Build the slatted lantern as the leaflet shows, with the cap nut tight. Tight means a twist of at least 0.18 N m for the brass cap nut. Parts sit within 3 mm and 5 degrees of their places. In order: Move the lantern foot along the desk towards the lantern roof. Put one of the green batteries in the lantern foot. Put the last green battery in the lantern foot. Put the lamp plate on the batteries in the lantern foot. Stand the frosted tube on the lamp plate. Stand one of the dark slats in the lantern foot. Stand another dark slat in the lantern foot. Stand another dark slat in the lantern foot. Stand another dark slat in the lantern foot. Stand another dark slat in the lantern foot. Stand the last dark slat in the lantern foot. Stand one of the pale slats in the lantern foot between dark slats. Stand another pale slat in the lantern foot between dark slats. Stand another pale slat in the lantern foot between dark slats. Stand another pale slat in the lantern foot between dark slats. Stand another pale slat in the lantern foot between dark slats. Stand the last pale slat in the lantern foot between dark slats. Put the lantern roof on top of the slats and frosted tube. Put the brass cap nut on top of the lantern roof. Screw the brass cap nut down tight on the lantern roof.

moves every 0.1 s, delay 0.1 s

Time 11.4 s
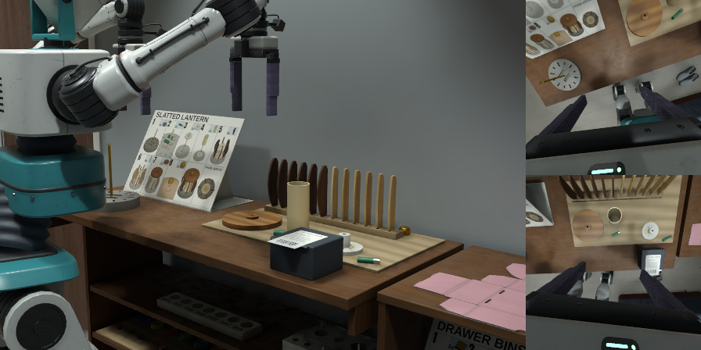C511 R494539638500600500559500420128e485483565 L414543683500600500559500419128e356494727

hold
R500497500 L500497500
R500490500e500491500 L500490500e500491500
R500482500e500482500 L500482500e500482500
R500477500e500478500 L500477500e500478500
R500476500e499478500 L500476500e500478499
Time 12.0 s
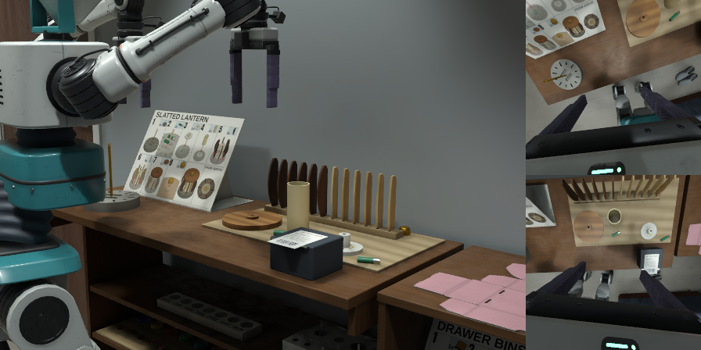C511 R494533638500600500559500420128e485479565 L414537683500600500559500419128e356490727

R500478500e499479500 L500478500e500479500
R500484500e501481500 L500484500e500481501
R500492500e502487499 L500492500e500487501
R500498500 L500498500
hold
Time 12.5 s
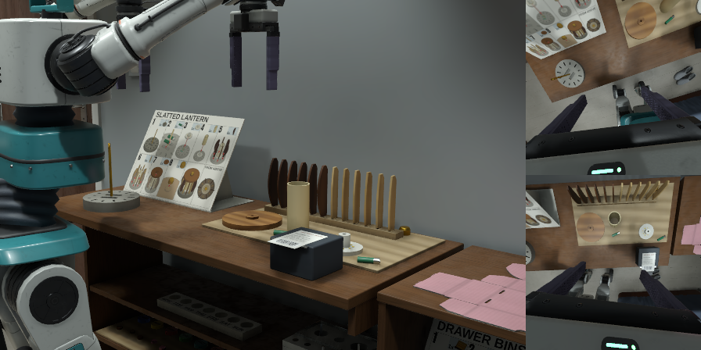C511 R493524638500600500559500420128e485469565 L414529683500600500559500419128e356480727

hold
hold
hold
B500500497
B500500491
B500500482
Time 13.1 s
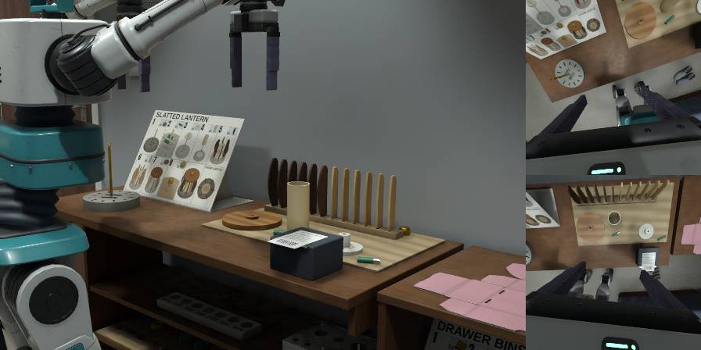C511 R494524638500600500559500419128e485469564 L414529683500600500559500419128e357480727

B500500474
R501500499 B500500466
B500500458
R500500499 L501500499 B500500450
B500500444
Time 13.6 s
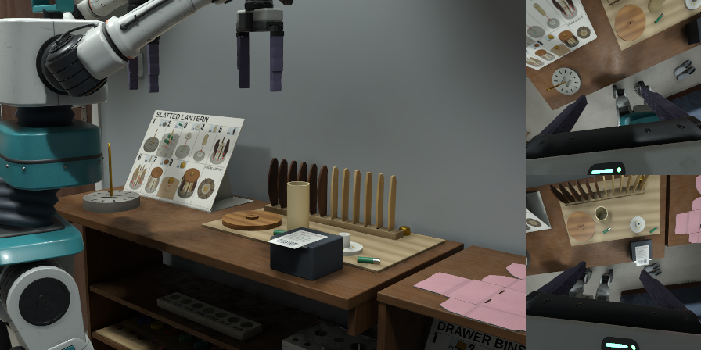C511 R497524624500600500550500413128e480469552 L423529678500600500550500413128e371480728

R500500499 B500500439
B500500434
B500500429
B500500425
B500500422
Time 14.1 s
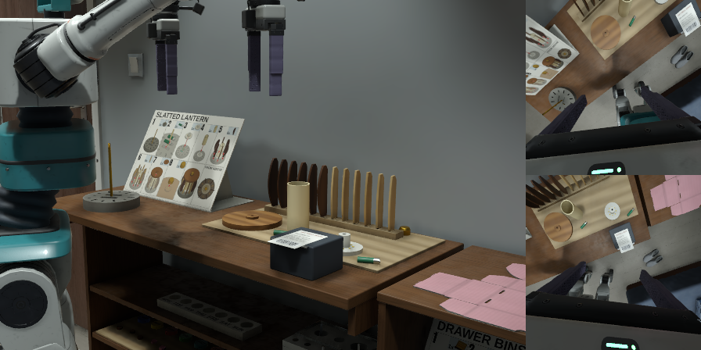C511 R499524593500600500527500404128e465469527 L441529663500600500527500404128e402480725

B500500420
B500500419
B500500419
B500500420
B500500422
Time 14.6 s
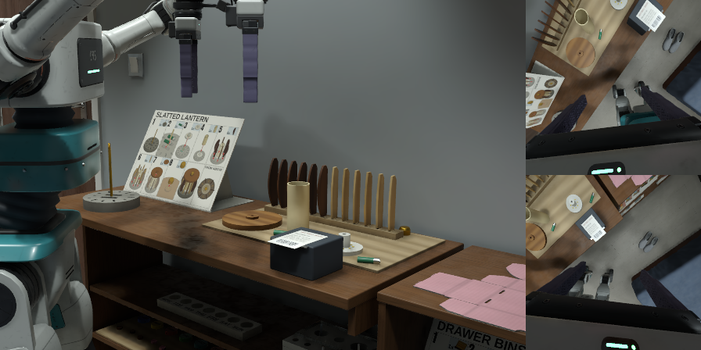C511 R491524555500600500497500400128e439469502 L457529640500600500497500400128e439480710

B500500425
B500500428
B500500432
B500500437
B500500443
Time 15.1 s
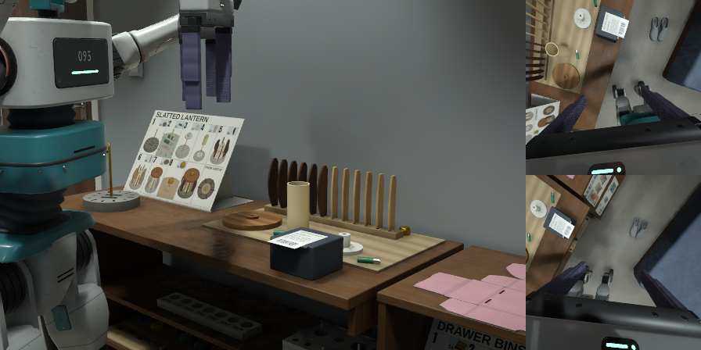C511 R474524523500600500469500405128e409469488 L465529614500600500469500405128e467480687

B500500449
B500500456
B500500464
B500500472
R501500501 L500500501 B500500480
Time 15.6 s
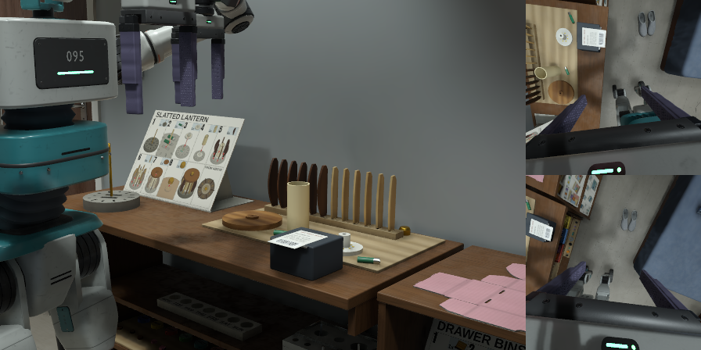C511 R458524506500600500452500412128e387469483 L466529597500600500452500412128e481480668

B500500488
R501500501 L501500501 B502500493
B511500488
B526499475
B541499460
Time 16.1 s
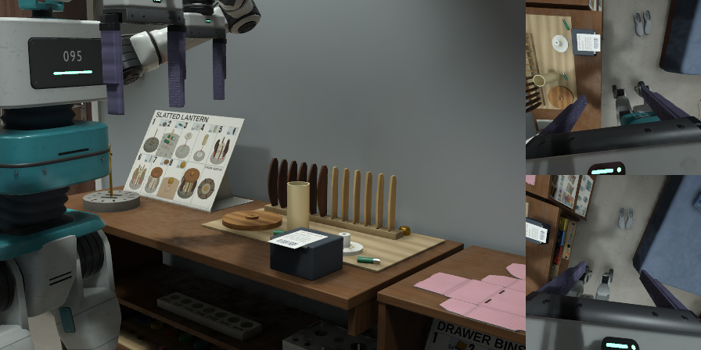C511 R454524501500600500447500415128e383469482 L466528592500600500447500415128e486480661

R502503496 L502501496 B550498450
R500501497 B554497446
B552497448
B544498455
R500500501 B532499467
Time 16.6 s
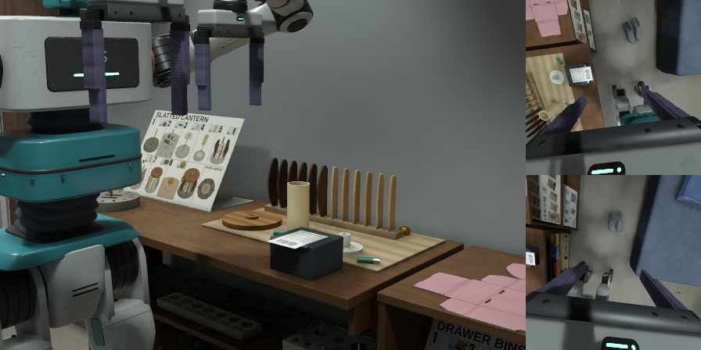C511 R456524471500600500433500426128e382469466 L485529558500600500432500426128e517480624

B516500483
R500498504 L499499503 B503500497
R499498504 B498500506
B499500511
B501500516
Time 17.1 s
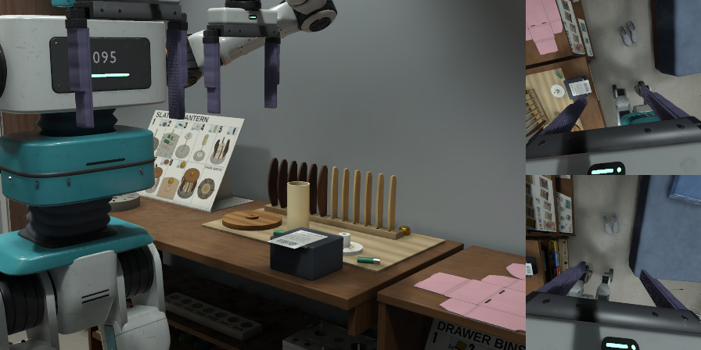C511 R456524463500600500429500430128e382469461 L489528548500600500428500430128e525480611

B501500520
R501500500 L500500501 B501500525
B501500530
B502500534
B502500539
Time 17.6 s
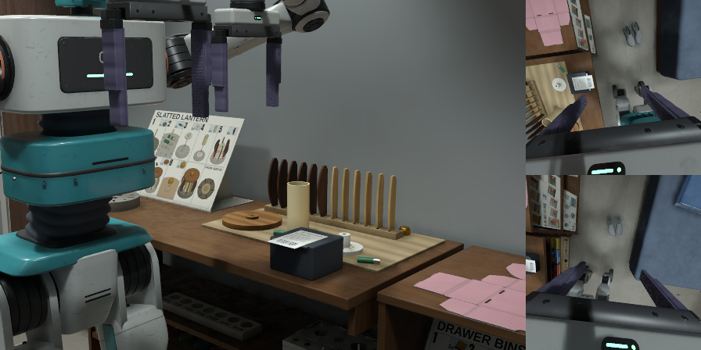C511 R466524468500600500435500424128e392469460 L492528555500600500435500424128e522480621

B502500543
R500499501 B501500548
B501500552
B502500556
B502500559
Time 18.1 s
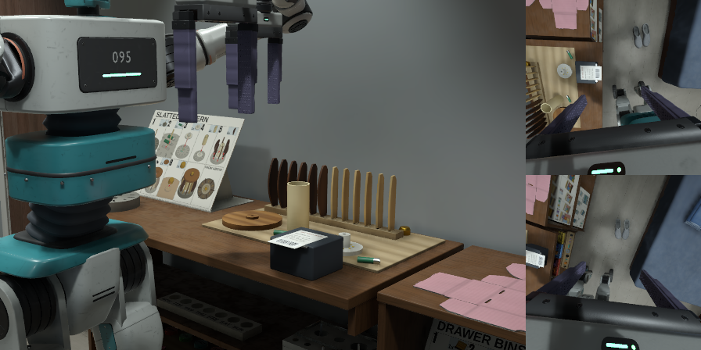C511 R485524480500600500449500414128e413469459 L495528571500600500449500414128e513480641

R501501500 B502500563
L500500501 B502500566
R500500501 B502500569
B502500572
B502500575
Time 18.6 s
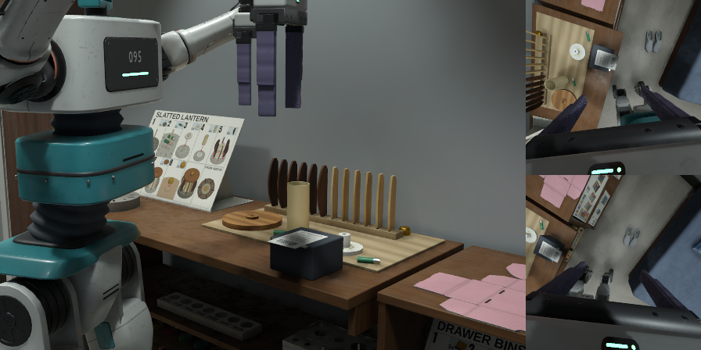C511 R507524503500600500471500404128e443469465 L495529593500600500471500404128e495480666

B503501577
B503501579
B503500581
B502500582
B502500583
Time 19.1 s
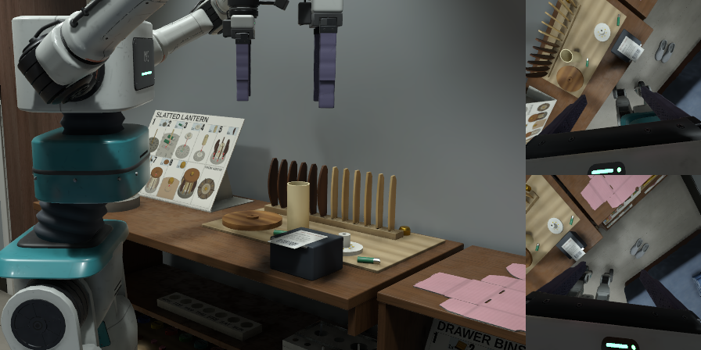C511 R526524537500600500501500400128e475469482 L487529619500600500501500400128e466480689

B502500584
B503500585
B503500585
B503500585
B503500585
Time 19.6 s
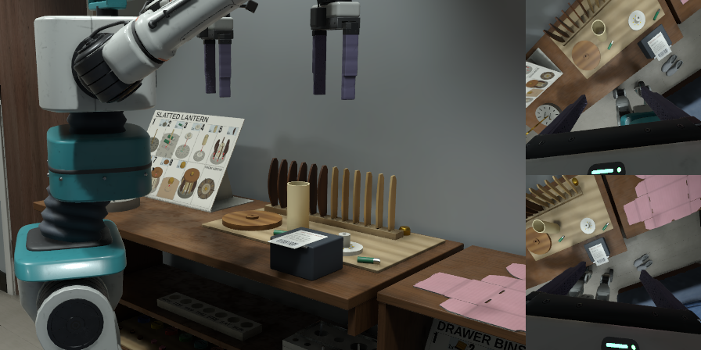C511 R533524578500600500533500406128e503469510 L470529644500600500533500406128e427480703

L499500500 B503500584
B502501583
B502501582
B502500581
B503500579
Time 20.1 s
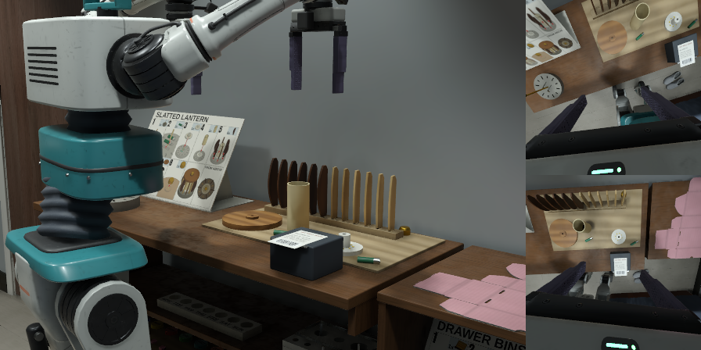C511 R527524619500600500561500421128e520469545 L446529661500600500561500421128e387480704

B503500577
B502500574
L500500500 B502500572
B502500569
B502500566
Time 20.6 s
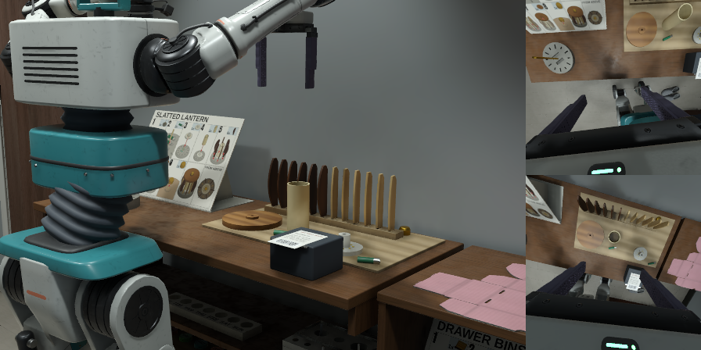C511 R510524653500600500582500442128e525469580 L421529670500600500582500442128e352480693

B502500562
B502500559
B502500555
B502500551
B501500547
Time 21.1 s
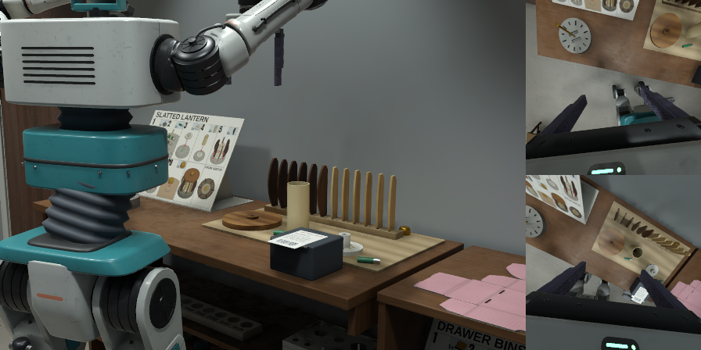C511 R490524676500600500593500463128e522469609 L399529671500600500593500463128e327480678

L501500500 B501500543
B501500539
R501500500 B501500534
R501500500 B501500529
B501500524
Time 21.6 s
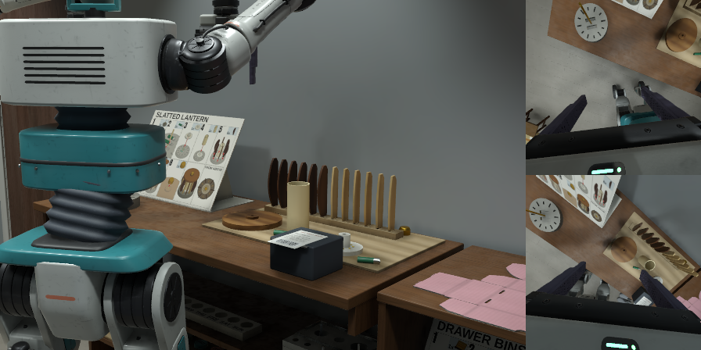C511 R474524688500600500598500479128e516469627 L385529669500600500598500478128e313480664

B501500519
B501500515
R501500499 B500500510
hold
L501500500
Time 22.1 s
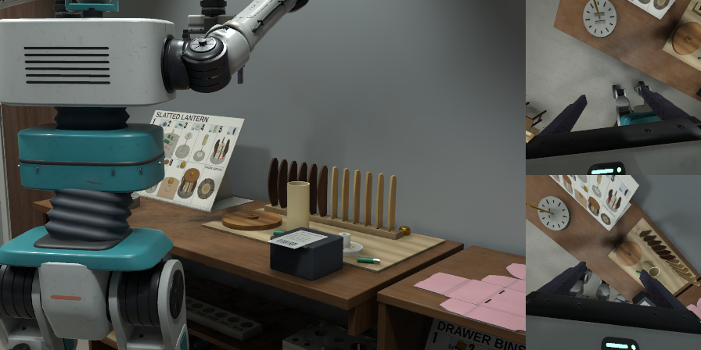C511 R467524693500600500599500485128e513469634 L379529668500600500599500485128e307480658

hold
hold
hold
R500500500
hold
hold
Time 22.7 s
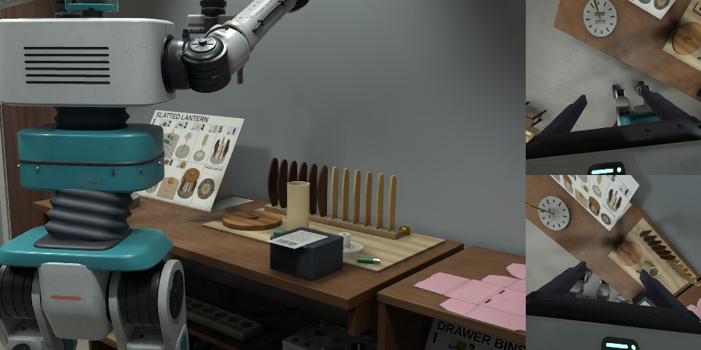C511 R467524692500600500599500485128e513469634 L379529668500600500599500485128e307480658

L501508515500500500460
L502517532500501500460
L503525546500501500460
L503528553500501500500
L503530556501501500460e513515514
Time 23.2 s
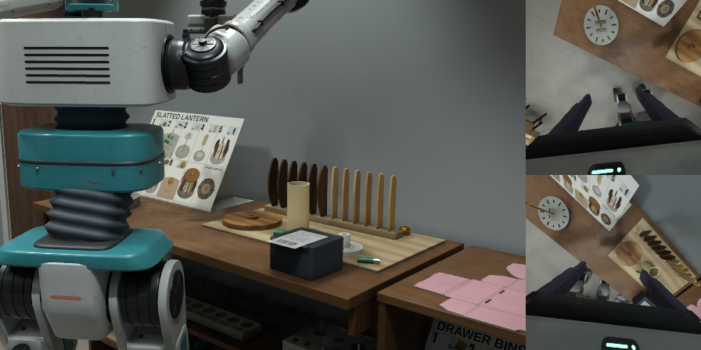C511 R467524692500600500599500485128e513469634 L380537683500600499599500484095e309484661

L503530556502502500460e515512513
L503530557502502500460e519512514
L504530557502502500460
L504530557
L503529557501501500500
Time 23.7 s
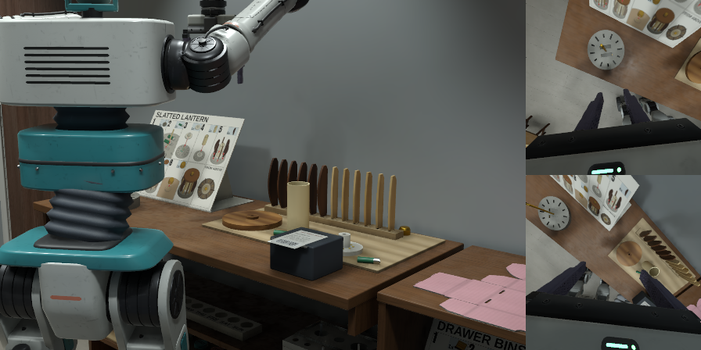C511 R467524692500600500599500485128e513469634 L382553713500600499598500481048e320492670

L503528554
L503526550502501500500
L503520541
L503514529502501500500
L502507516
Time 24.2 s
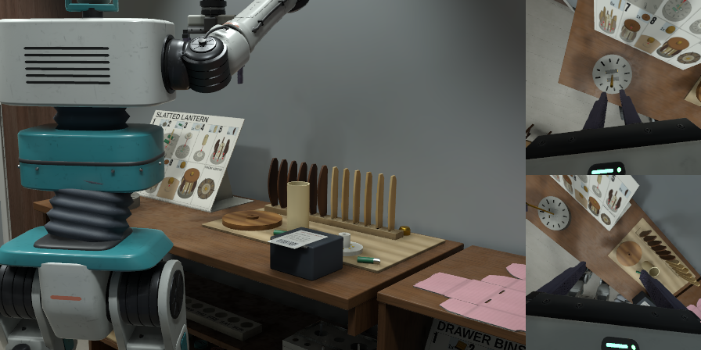C511 R467524692500600500599500485128e513469634 L384567739500600498598500480030e340501677

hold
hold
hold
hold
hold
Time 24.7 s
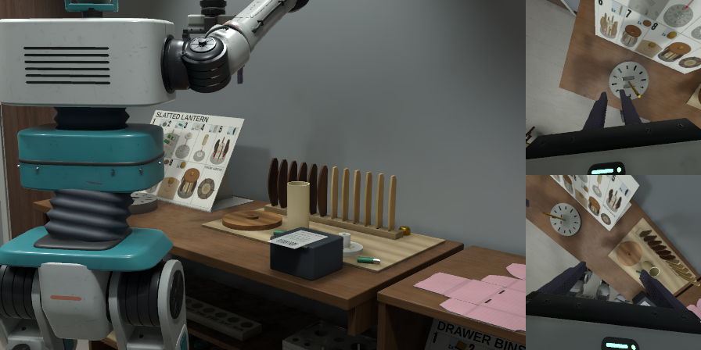C511 R467524692500600500599500485128e513469634 L384568741500600500598500479030e345503678

L516499492e502496499
L532499483e507494500
L535499481
L529500485
L516500492
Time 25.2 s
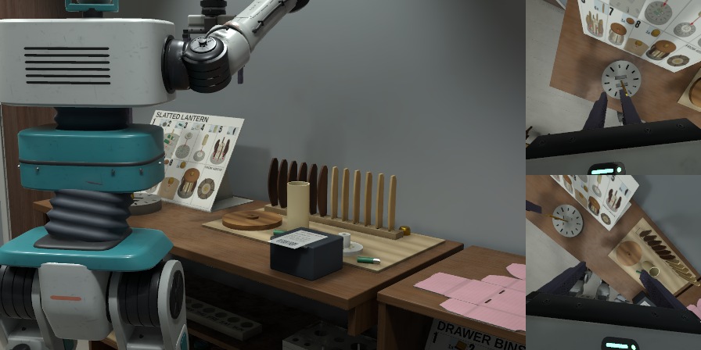C511 R467524692500600500599500485128e513469634 L396568735499600500598501479030e347501678

hold
L500500500500500499500
hold
hold
L507500496
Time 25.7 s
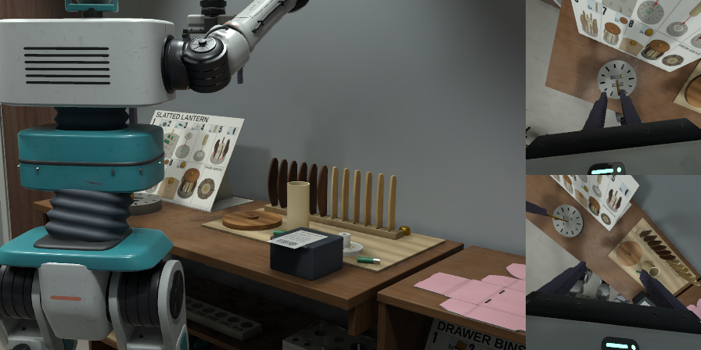C511 R467524692500600500599500485128e513469634 L399568734500600500598500479030e348501678

L512500494
L509500495
hold
hold
hold
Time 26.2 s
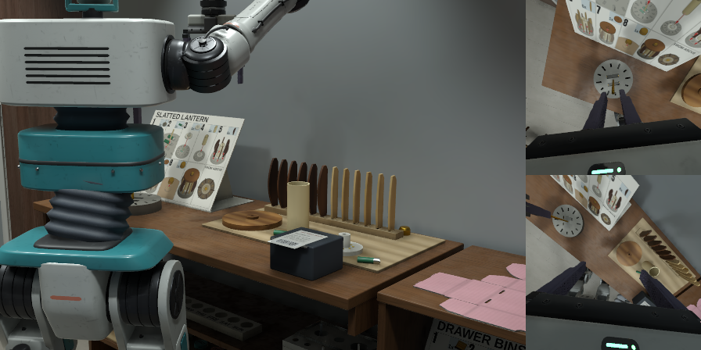C511 R467524692500600500599500485128e513469634 L402568732500600500598500479030e350501678

L500515500
L500530500
L499533500
L500527501
L500515500
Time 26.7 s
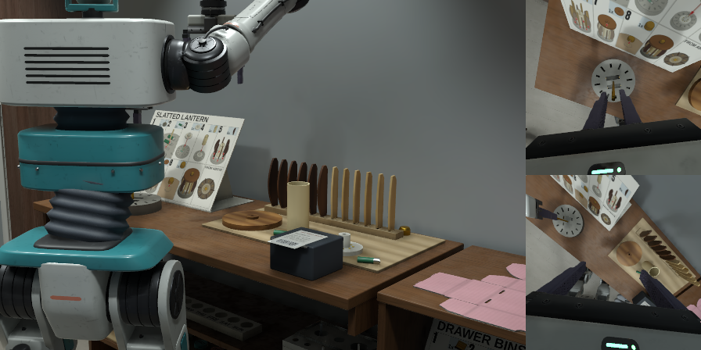C511 R467524692500600500599500485128e513469634 L402579732500600500598500479030e349506678

L500505500
L500500500
L500500500500500500471
hold
hold
hold
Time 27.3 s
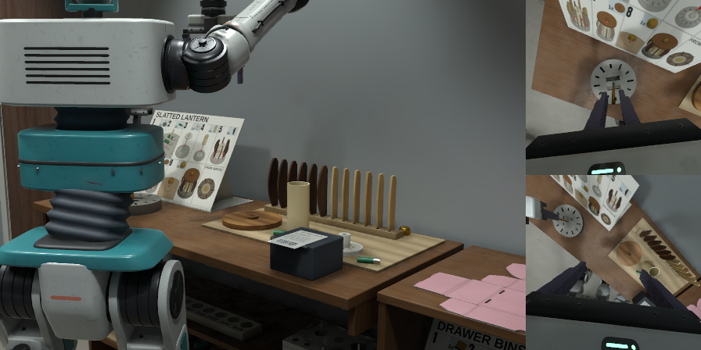C511 R467524692500600500599500485128e513469634 L402582732500600500598500479015e349509678

hold
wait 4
R498501500500500501500
R494502500500500504500
R489503499500500506500e504501498
R484503498501500508500e504500497
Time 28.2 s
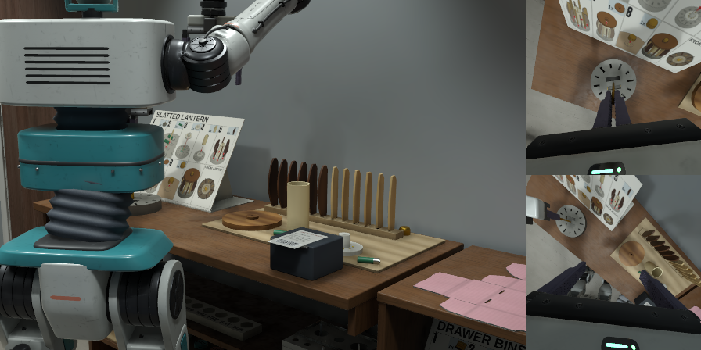C511 R465525692496600500599504485128e514470634 L402582732500600500598500479008e349509678

R480503498501500511500e506502497
R476503498500501514500e508505497
R472501497500502516500e509505496
R468498497500503518500e510506495
R465495497500504520500e511507494
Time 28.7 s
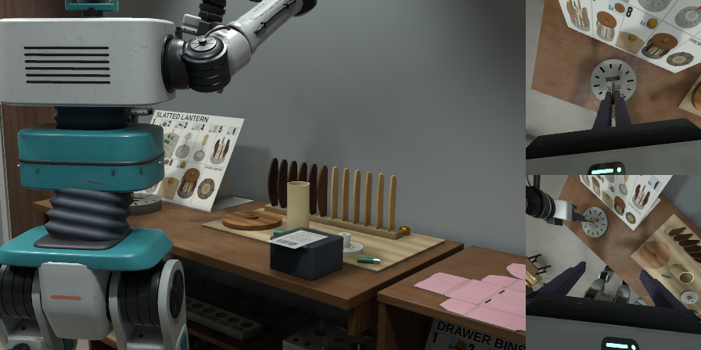C511 R452526691472596502595528483128e517471632 L402582732500600500598500479008e349508678

R463491497500505522500e512508493
R462486497499506525500e513508492
R462480498498508527500e514509492
R463473500497510528500e514510492
R466466503496512529500e514511491
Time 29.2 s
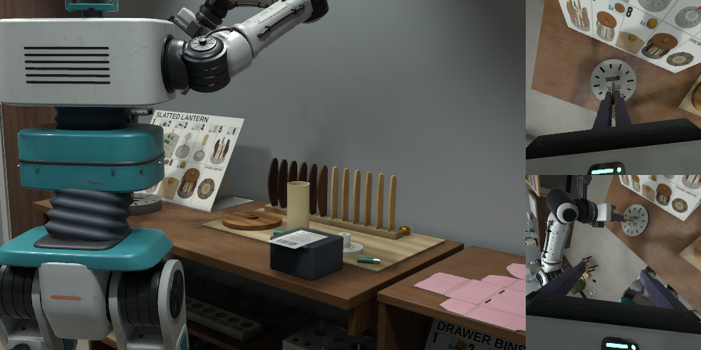C511 R431518690433574506570566472128e523475629 L402582732500600500598500479008e349508678

R471459507495514530500e514511490
R478454512493517532500e514511489
R486451517492519532500e513511489
R497452522490520531500e513512489
R508455527489522530500e512511489
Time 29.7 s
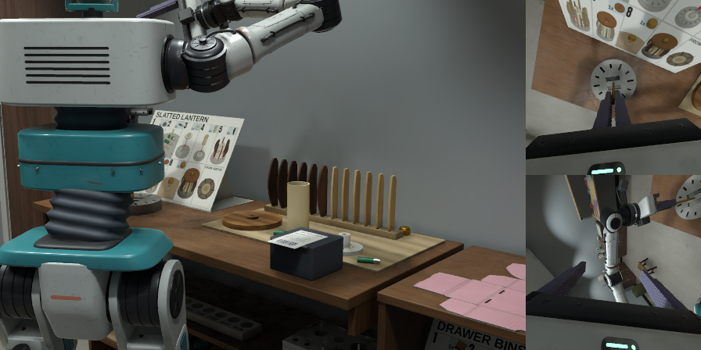C511 R419494696408528526512585449128e530480623 L402582732500600500598500479008e349509678

R519461531486524530500e512511488
R530471533484525528500e512512487
R539484534482527526500
R545495533480527524500
R548503530478527522500e508509490
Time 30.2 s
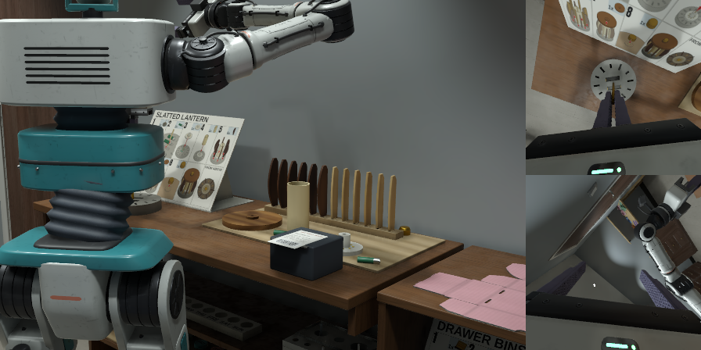C511 R434479714425496566444556439128e537486616 L402582732500600500598500479008e349509678

R548510524477526520500e506508492
R544518517476524518500e504505494
R538522510475523515500e502502498
R531527501473520512500e500501501
R524533490472517510500e499499501
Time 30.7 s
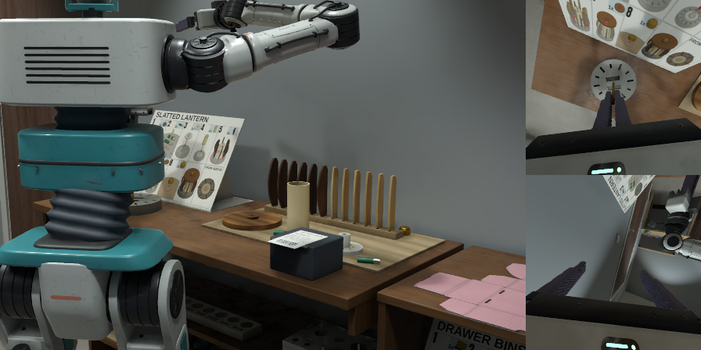C511 R458487723462513591408505461128e540489612 L402582732500600500598500479008e349509678

R519538479471515507500e499498501
R513540470471512504500e499498502
R508541461471508502500e498498502
R505539453471506500500e499498501
R504535447471504498500e498497502
